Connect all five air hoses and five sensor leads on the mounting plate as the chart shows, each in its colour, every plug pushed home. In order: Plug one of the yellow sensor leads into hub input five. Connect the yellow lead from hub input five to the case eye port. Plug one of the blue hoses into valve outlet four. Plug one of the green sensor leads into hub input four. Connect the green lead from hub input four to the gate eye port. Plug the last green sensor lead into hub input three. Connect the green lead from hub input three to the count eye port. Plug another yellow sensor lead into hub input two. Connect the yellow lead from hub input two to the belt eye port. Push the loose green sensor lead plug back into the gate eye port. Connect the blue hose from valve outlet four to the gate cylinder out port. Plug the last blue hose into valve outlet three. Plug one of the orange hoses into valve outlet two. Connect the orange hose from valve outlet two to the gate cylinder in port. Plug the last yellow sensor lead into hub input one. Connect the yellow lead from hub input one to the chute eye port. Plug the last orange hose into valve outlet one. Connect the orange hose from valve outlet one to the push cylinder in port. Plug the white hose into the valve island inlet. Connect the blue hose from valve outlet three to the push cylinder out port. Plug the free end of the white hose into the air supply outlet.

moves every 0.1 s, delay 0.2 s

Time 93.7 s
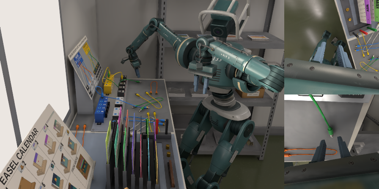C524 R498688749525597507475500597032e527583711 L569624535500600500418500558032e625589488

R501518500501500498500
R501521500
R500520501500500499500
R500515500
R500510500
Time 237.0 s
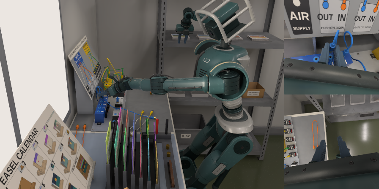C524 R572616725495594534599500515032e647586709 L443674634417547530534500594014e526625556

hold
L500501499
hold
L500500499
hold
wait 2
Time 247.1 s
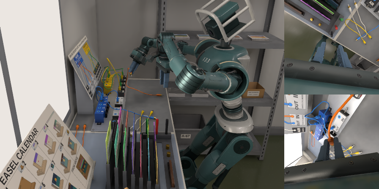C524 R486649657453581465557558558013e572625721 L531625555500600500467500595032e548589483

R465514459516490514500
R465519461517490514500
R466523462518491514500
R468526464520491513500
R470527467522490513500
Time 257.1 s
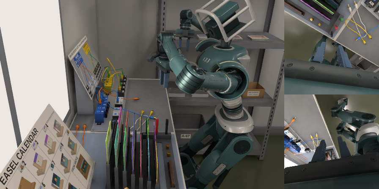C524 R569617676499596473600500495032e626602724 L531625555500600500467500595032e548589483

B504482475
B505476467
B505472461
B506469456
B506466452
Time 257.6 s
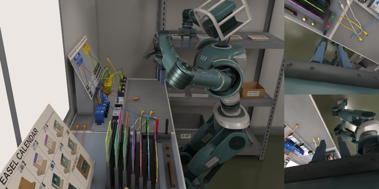C524 R574617686497596474599500487032e634602730 L527625568500600500474500597032e539589496

B506464451
B506465452
B506467453
B506469456
B505472461
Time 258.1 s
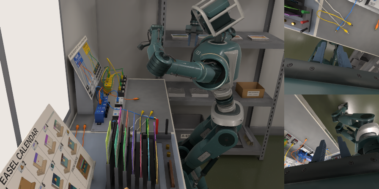C524 R589617710492596474595500470032e656602743 L522625603500600500492500600032e521589529

B504477468
B503482475
B502488483
B501494492
hold
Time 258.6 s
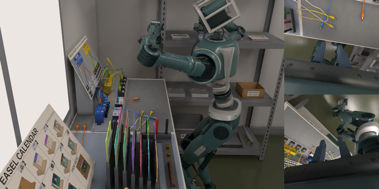C524 R604617727488596476590500457032e674602750 L522625630500600500506500600032e511589557

hold
hold
hold
L498504504501497497500
L495510509502493495500
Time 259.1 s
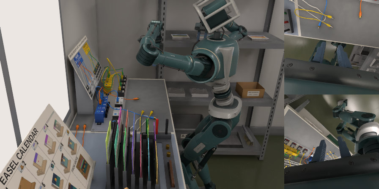C524 R605617728488596476590500456032e676602751 L523625632500600500507500600032e510589559

L489520519503491493500
L483530529503491492500
L478537535503492492500
L476541536503492493500
L476544536503491493500e490521526
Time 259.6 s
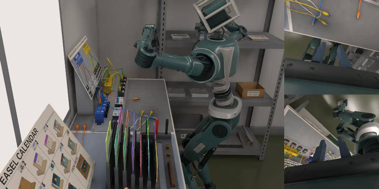C524 R605617728488596476590500456032e676602751 L518633640510599504495496600032e507594563

L477545535502491493500e492519525
L478546534502492494500
L479547533502493494500
L480548532502492493500
L481548530502491491500
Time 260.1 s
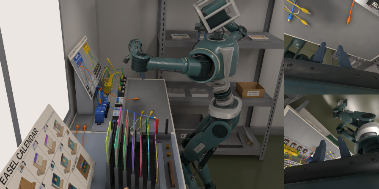C524 R605617728488596476590500456032e676602751 L506657659523597511479494598032e502606578

L485545524502489489500e501528526
L490541518501487488500e503526520
L496532510501490491500e503521512
L500522504501495495500
L500511501501498498500
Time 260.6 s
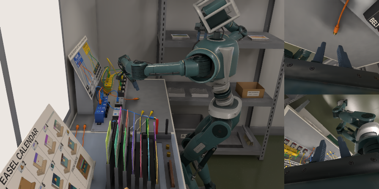C524 R605617728488596476590500456032e676602751 L497682674538590518460499592032e502622593

hold
hold
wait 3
L500499500
hold
hold
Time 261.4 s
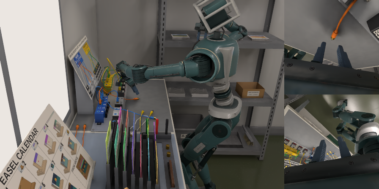C524 R605617728488596476590500456032e676602751 L497688675542588521455500589032e503626594

hold
L500503501500502500500
L500507502500504500500
L500513503500506500500
L499518502500506500500
L500521501500504500500
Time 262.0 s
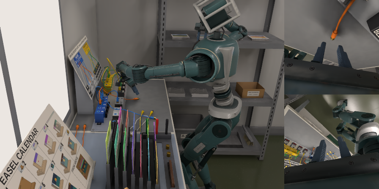C524 R605617728488596476590500456032e676602751 L497689675543588520458500591032e503626595

L500520500500503500500
L500515500
L500511500
hold
hold
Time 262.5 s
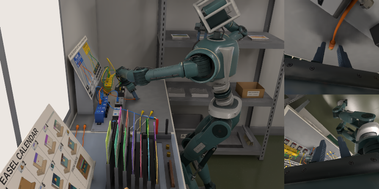C524 R605617728488596476590500456032e676602751 L497699676544588517465500594032e505632600

L500500500500500500475
hold
hold
hold
hold
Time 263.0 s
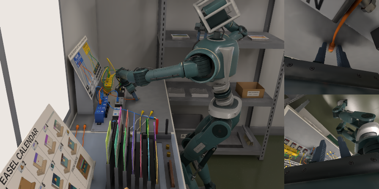C524 R605617728488596476590500456032e676602751 L497700676544588517465500594022e505632600

hold
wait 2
L500492500
L500482500500500502500
L498475500500501508500e494479489
L495472498500502516500
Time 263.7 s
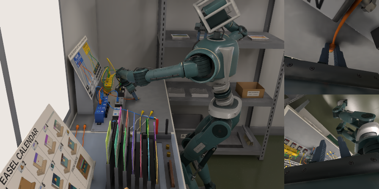C524 R605617728488596476590500456032e676602751 L497699676544588517465500594014e505632600

L491473494499503524500
L487475490499504529500
L484476486498505531500
L483476484496505532500e499468487
L483478484495505532500e500471492
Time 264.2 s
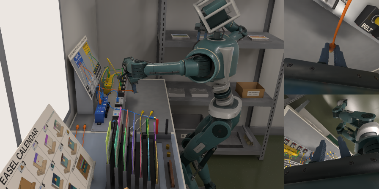C524 R605617728488596476590500456032e676602751 L494685673512598515471489595014e501618591

Re500500500 L483481484494505532500e501476496
L483485483493504531500e502481502
L484488484492504532500e502486507
L484492485491503532500e501494514
L485499487490503532500
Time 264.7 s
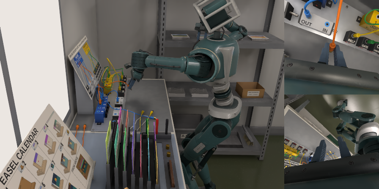C524 R605618728488596476590500456032e676602751 L484674664455589508488486598014e502604587

L486510491490502530500
L487518496491501526500
L482518498495501516500
L479514499
L481509499
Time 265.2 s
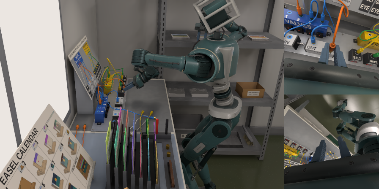C524 R605617728488596476590500456032e676602751 L477677658414551498497499600014e502607599

L487504499e499505494
L493501499
hold
hold
hold
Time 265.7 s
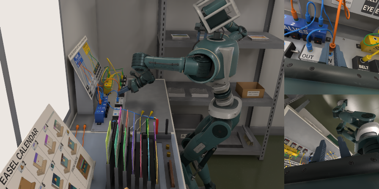C524 R605617728488596476590500456032e676602751 L468681658412547498498500600014e502611598

L500501501
L500503502500500497500
L500505502500500494500
L499505501500499493500
L499505502500500494500
L499505501
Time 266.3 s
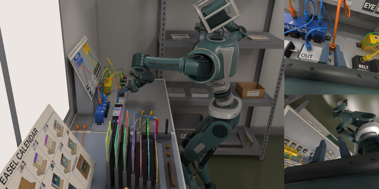C524 R605617728488596476590500456032e676602751 L468682659414551498498500600014e502611598

L500505500500500499500
L500505500
L500505500
L500505500
L501506500
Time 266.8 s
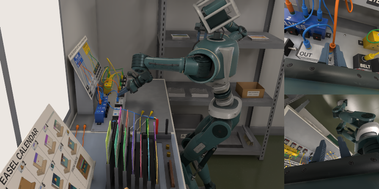C524 R605617728488596476590500456032e676602751 L468685659417556498498500600014e502612598

L501507500
L501508500
L502508500
L502509500
L502511500
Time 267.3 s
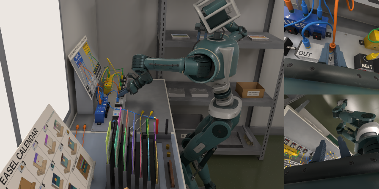C524 R605617728488596476590500456032e676602751 L468686659416555498497500600014e502613598

L502513500
L502513500
L503513500
L503515500
L503517500
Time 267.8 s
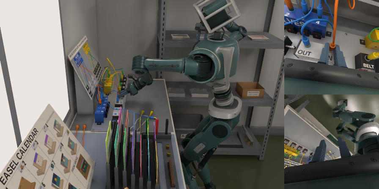C524 R605617728488596476590500456032e676602751 L468688659416554498497500600014e502615599

hold
L502518500
hold
L498502501500500500500
hold
hold
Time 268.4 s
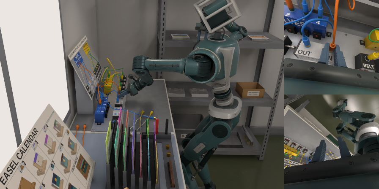C524 R606617728488596476590501456032e676602751 L468688659415552497497500600014e502615599

R500500500
hold
hold
L499501500500500500500
hold
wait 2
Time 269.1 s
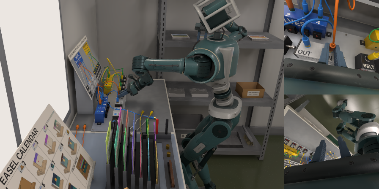C524 R605617728488596476590500456032e676602751 L468688659415552497496500600014e502615600

L500500500
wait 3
L500500500500500500513
L499501500
hold
L499501500
hold
hold
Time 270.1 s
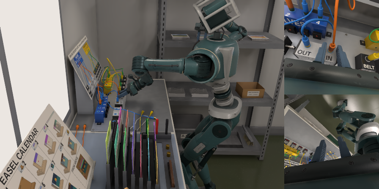C524 R605617728488596476590500456032e676602751 L467688659415552497496500600027e502615599

L501500501
L508497501
L517495500
L529490501
L540486502501500500500
L546484502506499497500
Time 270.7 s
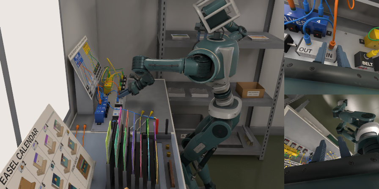C524 R605617728488596476590500456032e676602751 L471687659415553497496500600027e502615600

L547484500513498493505
L538486494520496489500
L529490487525493486500e496499462
L519492481527491483500
L513493477527491482500
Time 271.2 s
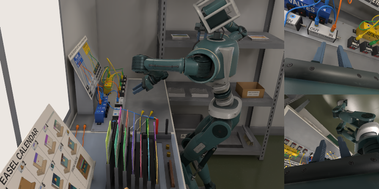C524 R605617728488596476590500456032e676602751 L494679658420560505493482598032e502614596

L510495474525490481500
L509497473524490480500
L508500473522489478500
L508502473521488477500
L509504474519488476500
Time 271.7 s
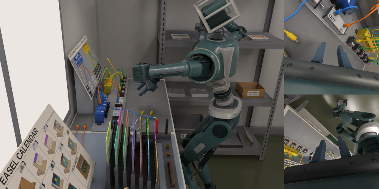C524 R605617728488596476590500456032e676602751 L501675646442577526463447576032e505615563

L509507475517488476500
L508509477516487474500
L507508480515487473500
L507508486513486472500
L507509492511486472500
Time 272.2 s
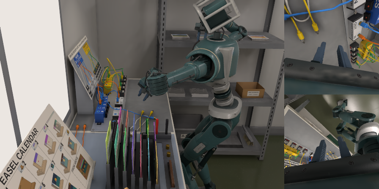C524 R605617728488596476590500456032e676602751 L505677632471585544424452544032e524616533

L506511496508488472500
L505512499506490474500
L503513501504493482500
L502514501502496491500
L501510500
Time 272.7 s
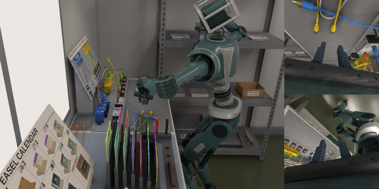C524 R605617728488596476590500456032e676602751 L508683627503582557402492517032e531616527

L501504500500500499500
hold
hold
L499502500497500500500
L497506501494501501500
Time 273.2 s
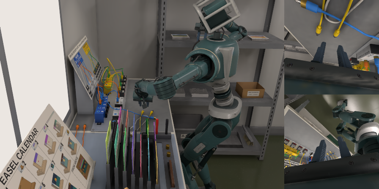C524 R605617728488596476590500456032e676602751 L509687628508581559401500513032e530617528

L495512502492502502500e485500514
L494517501490502502500e482499517
L496520501492502501500
L498520499495501500500
L500517499
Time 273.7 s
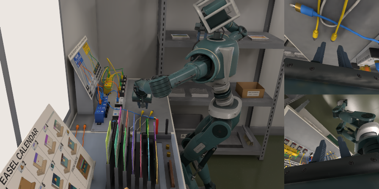C524 R605617728488596476590500456032e676602751 L507692628507587549401500516032e524617533

L500511500499500501500
L501505500
hold
hold
L500500500500500500475
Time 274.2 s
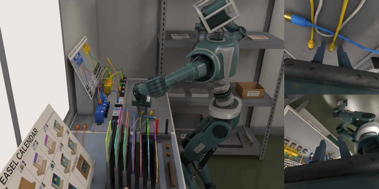C524 R605617728488596476590500456032e676603751 L507699628507589544401500516032e521619536

hold
hold
hold
hold
hold
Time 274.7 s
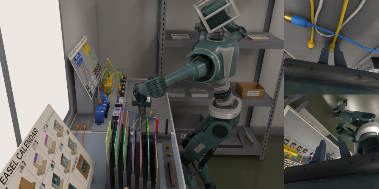C524 R605617728488596476590500456032e676603751 L507699628507589544401500516014e521619536

hold
hold
L500492500
L500481500
L500467500
L500456501
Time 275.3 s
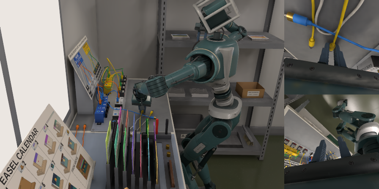C524 R605617728488596476590500456032e676603751 L507697628507589544401500516013e522619536

L500449500502500503500
L501445498503501506500
L504444494503501508500
L507446490503500509500
L509446487503500510500
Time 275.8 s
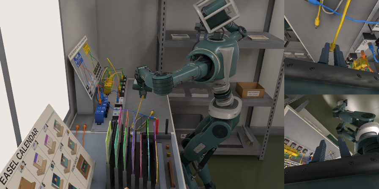C524 R605617728488596476590500456032e676603751 L507670627502588547402493517013e527613530

L510446485503500509500
L510447485503500509500
L510447485503501509500
L511447484503501510500
L510447484502500510500
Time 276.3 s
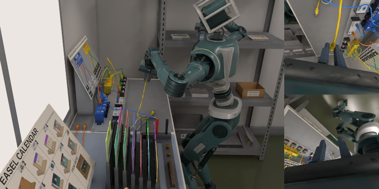C524 R605617728488596476590500456032e676603751 L512644620487585551404476516013e541611521

L510447484502500510500
L509445485502500510500
L508444486502500511500
L507444488502500511500
L503443492502500512500
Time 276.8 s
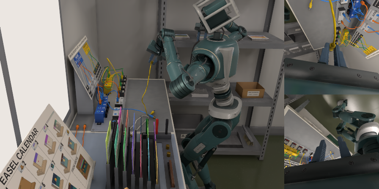C524 R605617728488596476590500456032e676603751 L518611610469578555412455514013e547610518

L500442496502499513500e483476512
L498444499502499511500
L498450500501500507500
L499463500500500503500
L499475501
